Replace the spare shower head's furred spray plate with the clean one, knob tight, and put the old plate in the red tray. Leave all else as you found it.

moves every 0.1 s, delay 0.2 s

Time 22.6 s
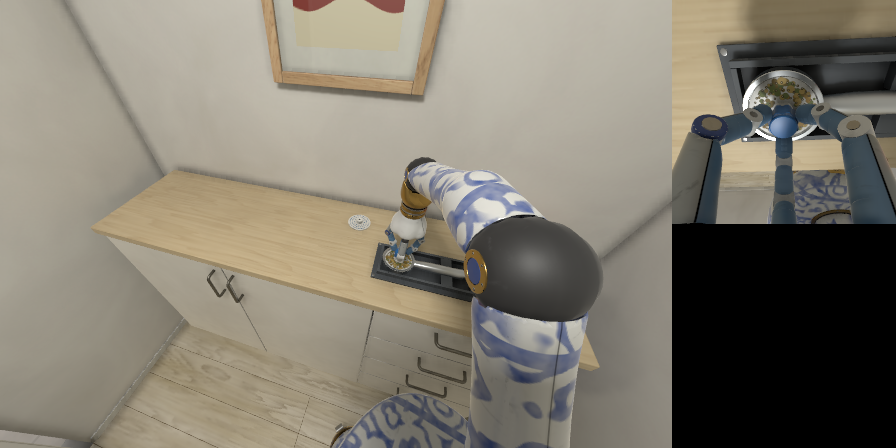C544 R547632361500600500567500426027t500479648i518511648m482511648e544545283

R500499500500451501500i489493494
R500499500500447500500m512494495
R500499500500446500500i490494495m512494494
R500499500500445500500
R500499499500444501500t500508497
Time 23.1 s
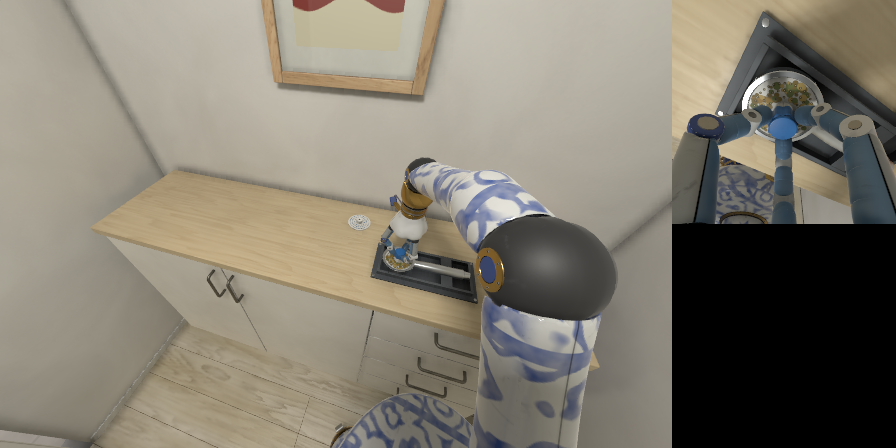C544 R547633361500600500600500497025t500479646i517510646m482510646e548545283

R500499499500444501500
R500499500500445500500
R500499500500446500500
R500499500500445500500
R501499500500445500500
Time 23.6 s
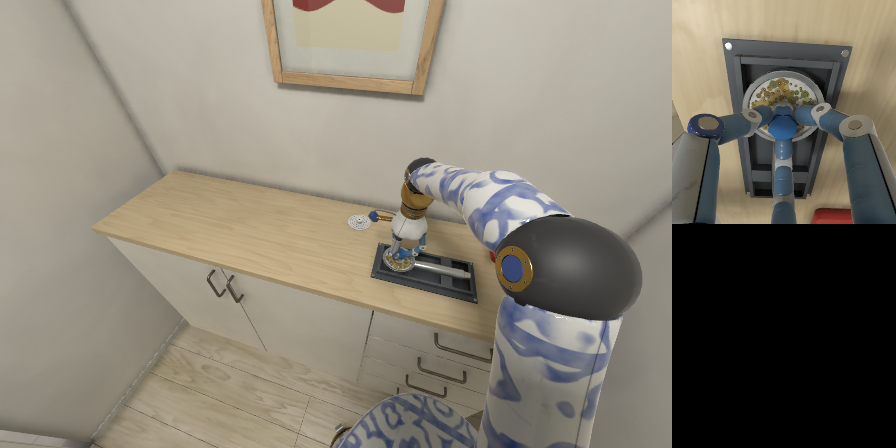C544 R547632361500600500553500585025t500479646i517510646m482510646e553545283

R500500500500445500500
R500500499500445500500
R501499499500444500500
R501499500499444500500
R501499500499445500500
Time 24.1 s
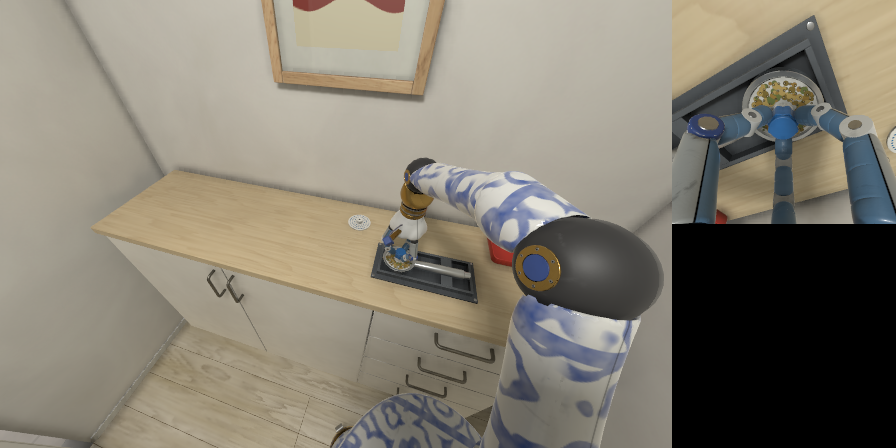C544 R547633361500600500463500593025t500479646i518510646m482510646e557546283

R500500500500446501500
R500500499500445501500
R500499500500445500500
R500499500500445500500
R500500500500445500500
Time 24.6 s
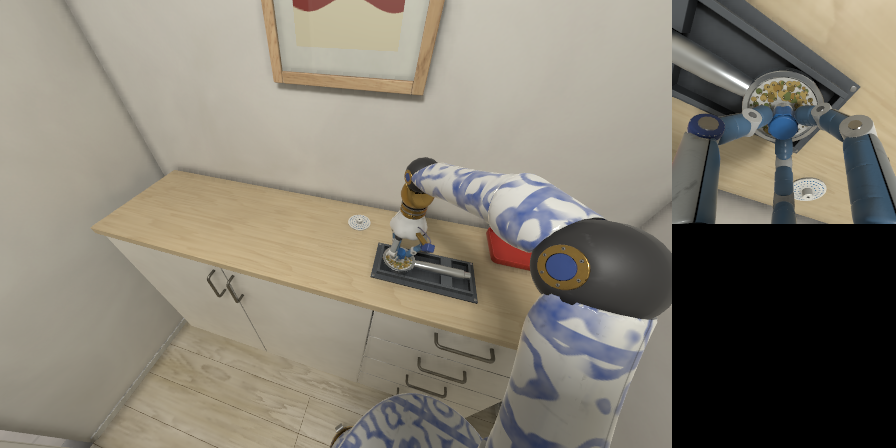C544 R547632361500600500400500504025t500479646i518510646m482510646e564548285

R500500500500445500500
R500499500500445501500
R500500500500447501500e516507502
R500500500500453500500
R500500500500472500500
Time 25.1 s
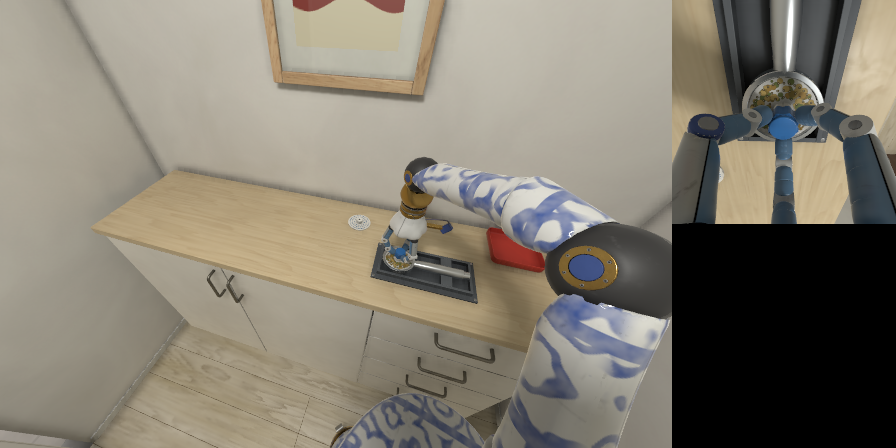C544 R547632361500600500437500422025t500479646i518510646m482510646e569550286

R500499500500490500500i491493495
hold
hold
R500500499500501500500t500506498i493495497m509495496
R500500499500502500500t500502499i497498499m503498499
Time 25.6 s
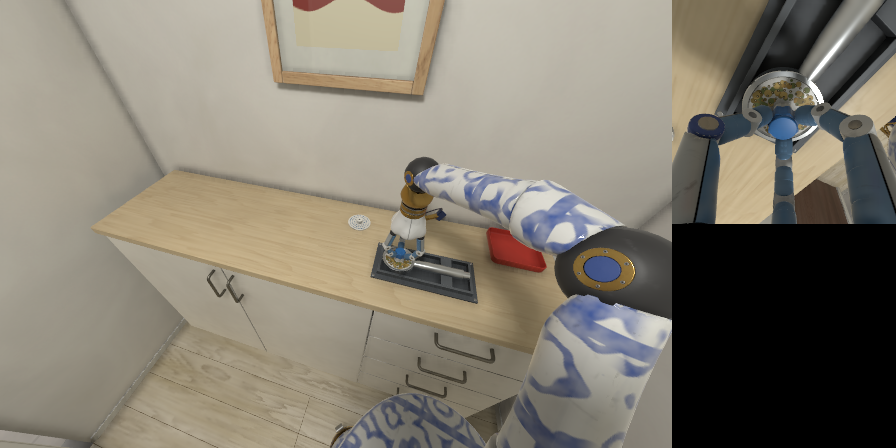C544 R547632361500600500477500403025t500479646i518510646m482510646e573552286

R500499500500504500500t500499500i500501500m499500500
R500500500500507500500t500499500i501501500m499501500
R500500500500522500500t500498500i501501500m498501500
R500500500500539500500t500498500i502502500m498501500
R499500500500548500500
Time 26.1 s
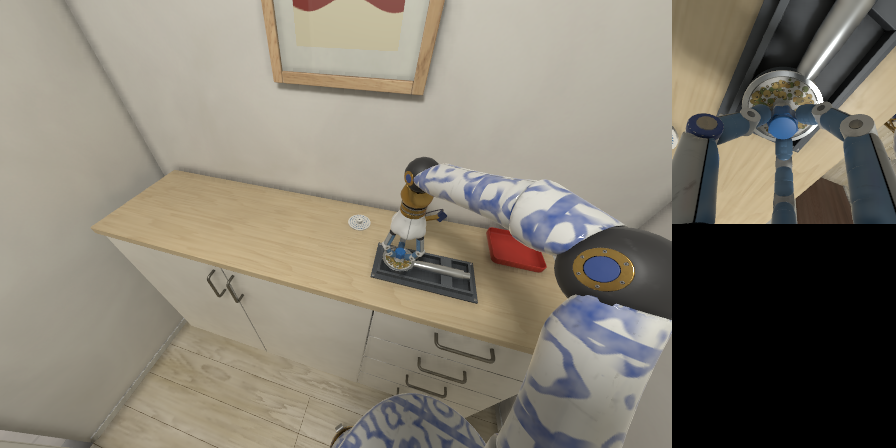C544 R547632361500600500467500406029t500477646i519511646m481511646e571551286

R500500500500552500500
R501499500500555500500
R500499500500556500500t500499500i501501500m499501500
R500499500500555500500i502501500m498501500
R500500500500555500500t500499500
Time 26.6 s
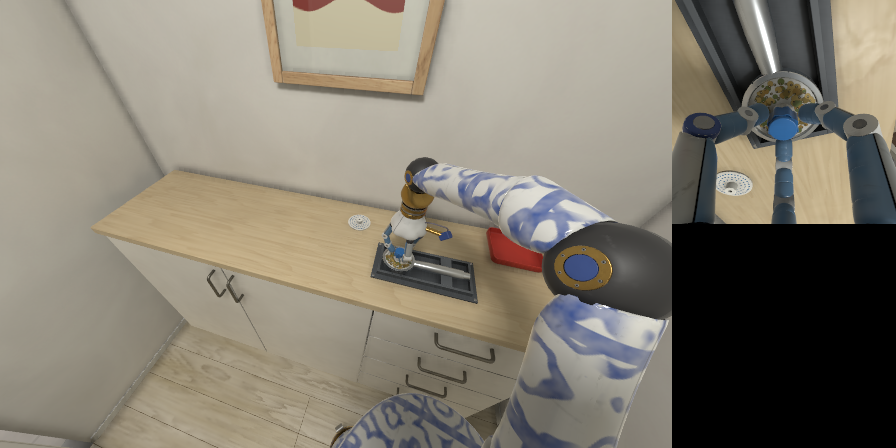C544 R547632361500600500407500463033t500475646i521512646m479512646e566549285

R500500500500555499500t500499500
R500500500500555499500
R500500500500555500500
R500499500500554500500
R500499500500555500500
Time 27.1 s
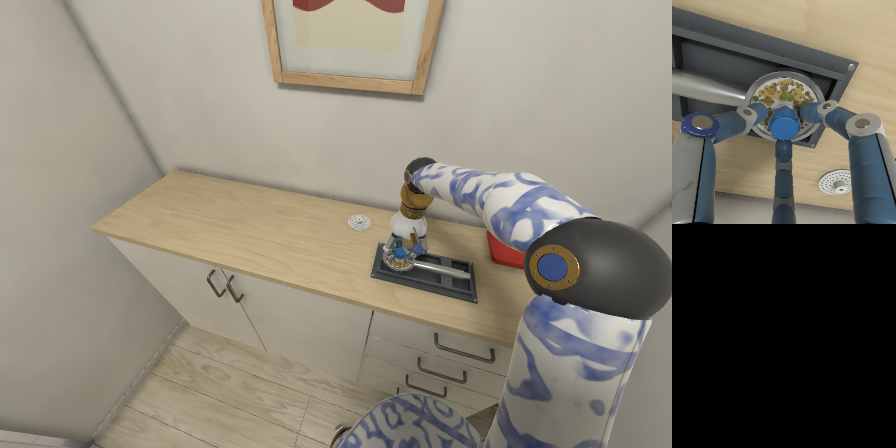C544 R547632361500600500428500569037t500474646i523513646m477513646e558546284

R500500499500554500500
R500500499500554500500
R500500500500555500500
R500500500500555500500
R500499500500554500500
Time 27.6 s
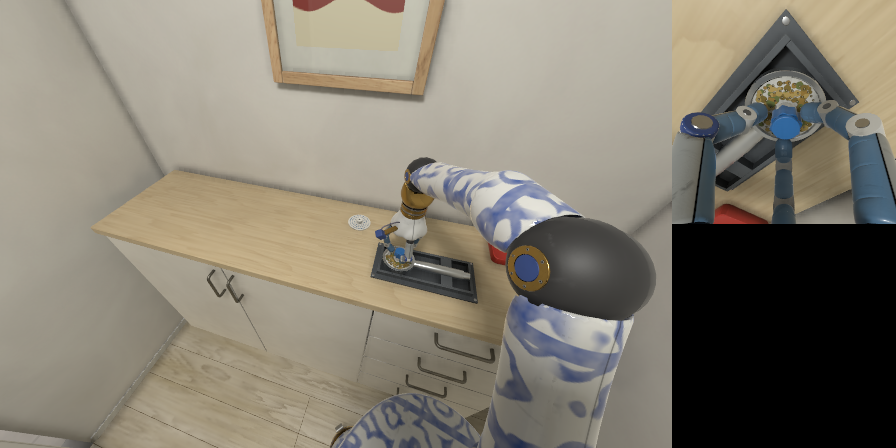C544 R547632361500600500513500599037t500474646i523513646m477513646e554545283

R500499500500555500500
R500500500500555500500
R500500500500555500500
R500499500500555499500
R500499500500555499500
